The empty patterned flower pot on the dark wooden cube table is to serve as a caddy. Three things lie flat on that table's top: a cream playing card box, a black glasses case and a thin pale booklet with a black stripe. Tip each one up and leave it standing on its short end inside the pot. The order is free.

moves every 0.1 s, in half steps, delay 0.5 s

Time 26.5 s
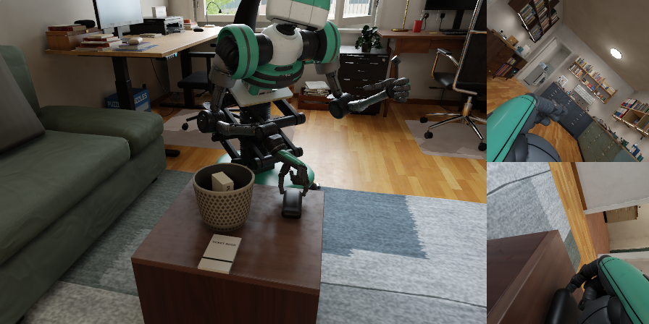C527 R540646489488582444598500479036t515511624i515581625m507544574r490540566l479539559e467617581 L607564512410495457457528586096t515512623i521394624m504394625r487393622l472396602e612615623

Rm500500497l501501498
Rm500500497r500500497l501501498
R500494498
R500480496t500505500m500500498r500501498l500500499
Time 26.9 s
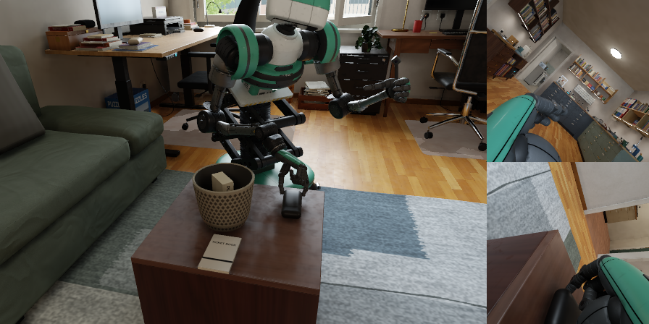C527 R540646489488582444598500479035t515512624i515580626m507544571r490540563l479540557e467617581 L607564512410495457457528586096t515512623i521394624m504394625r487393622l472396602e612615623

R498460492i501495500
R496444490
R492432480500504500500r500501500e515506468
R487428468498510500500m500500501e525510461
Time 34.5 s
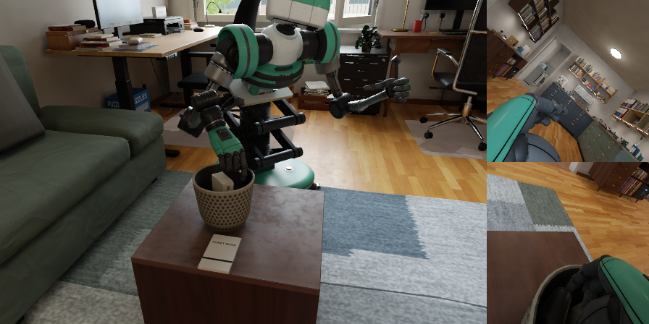C527 R494615466509599506552500415039t515510625i516583626m507544567r490542559l479540554e452608553 L607564512410495457457528586096t515512623i521394624m504394625r487393622l472396602e612615623

Rr500500502
Rl500500501
Rl500500501
Rt500498500i500502500r500499501
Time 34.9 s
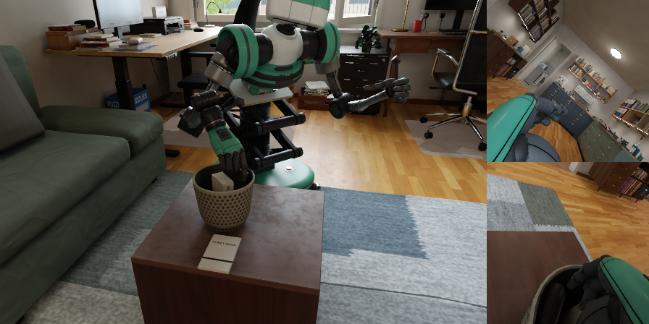C527 R494615466509599506552500415046t515505625i515588626m507544572r490541563l478538557e452608553 L607564512410495457457528586096t515512623i521394624m504394625r487393622l472396602e612615623

R500484500t500493500i500508500
R502458500t500490500i500511500
R500436496500506498500
R498432488502514496500
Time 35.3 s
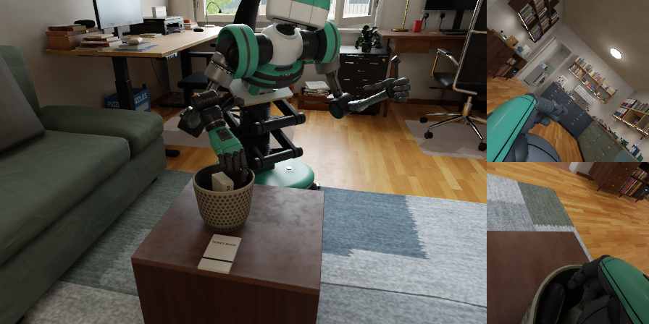C527 R494615466509599506552500415046t515505625i515588626m507543574r490541565l479539559e452608553 L607564512410495457457528586096t515512623i521394624m504394625r487393622l472396602e612615623

R496448478502526496500
R497476470502534494500
R497496468502538494500
R497500466502540492500
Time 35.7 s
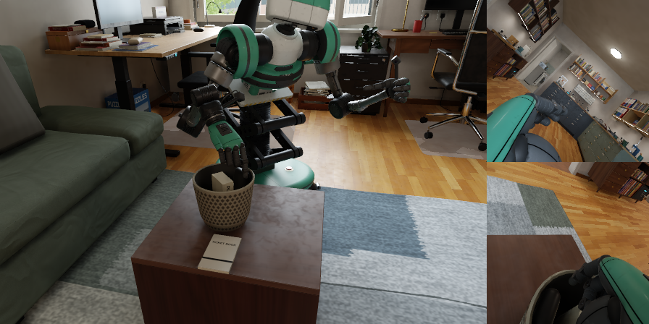C527 R495609466509599506552500414059t515497625i515598626m507543574r490541566l479539559e452607551 L607564512410495457457528586096t515512623i521394624m504394625r487393622l472396602e612615623

R497500466502540492500
R497502466502540492500
R497502468500540494500
R497500468500540494500
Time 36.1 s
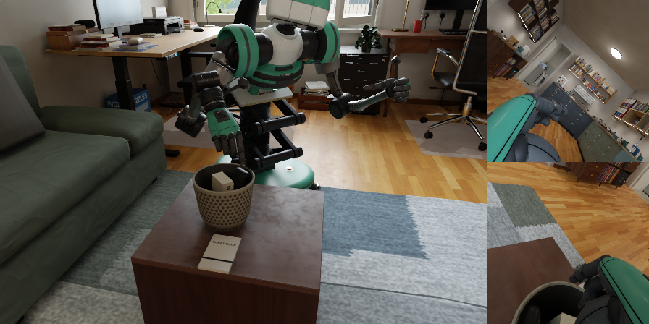C527 R494600461513599505534500406062t515495625i515599626m507543574r490541566l479539559e452604544 L607564512410495457457528586096t515512623i521394624m504394625r487393622l472396602e612615623

R497500468498540494500
R497502466498540494500
R497502468498540494500
R497502468498540492500
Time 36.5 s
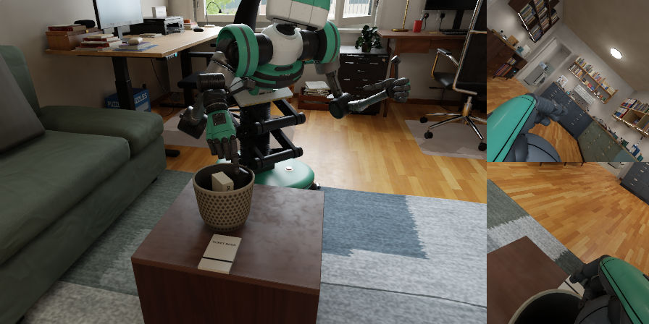C527 R494600455518598502509501400062t515494625i515599626m507543574r490541566l479539559e455604541 L607564512410495457457528586096t515512623i521394624m504394625r487393622l472396602e612615623

R497502468498540492500
R499500468498540494500
R499500468498540494500
R499502468496540494500
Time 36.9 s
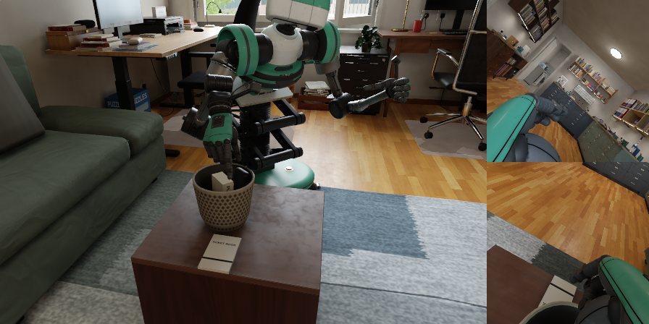C527 R493600448522597496480500402062t515494625i515599626m507543574r490541566l479539559e458604537 L607564512410495457457528586096t515512623i521394624m504394625r487393622l472396602e612615623

R499502468496540494500
R499502468496540496500
R499504468496540496500
R499508466496540496500
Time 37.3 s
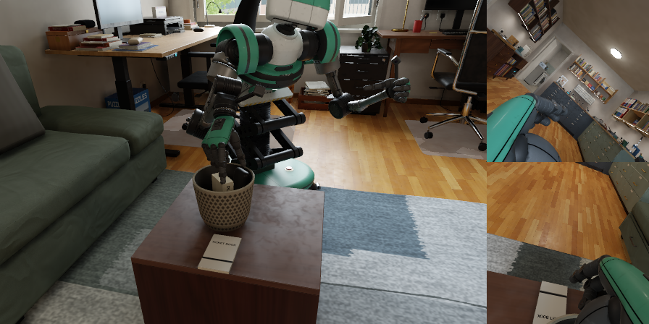C527 R493599440524596488453500412062t515494625i515599626m507543574r490541566l479539559e463604533 L607564512410495457457528586096t515512623i521394624m504394625r487393622l472396602e612615623

R499514466496540496500
R499520468494540496500
R501528468494540496500
R501534468494540498500
